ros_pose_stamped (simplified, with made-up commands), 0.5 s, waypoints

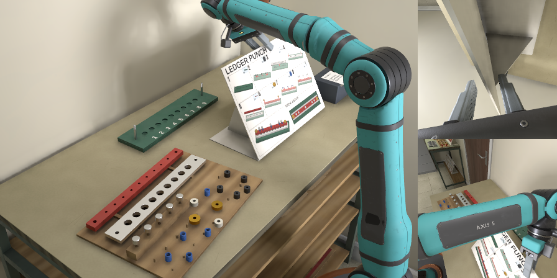R 642 -246 257, -42 -54 -73, 87 0 -50, 34. Base. Camera -143 1001 878, 53 -65 -55, -78 -63 0
pose: {position: {x: 0.6424, y: -0.2465, z: 0.2571}, orientation: {x: 0.603, y: 0.707, z: -0.369, w: 0.019}}
gripper: {position: 0.0339}
base: {forward: 0.0000, left: 0.0000, turn_left: 0.000}

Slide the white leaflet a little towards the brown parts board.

pose: {position: {x: 0.6424, y: -0.2463, z: 0.2567}, orientation: {x: 0.603, y: 0.707, z: -0.369, w: 0.019}}
gripper: {position: 0.0000}
base: {forward: 0.0000, left: -0.0001, turn_left: 0.000}
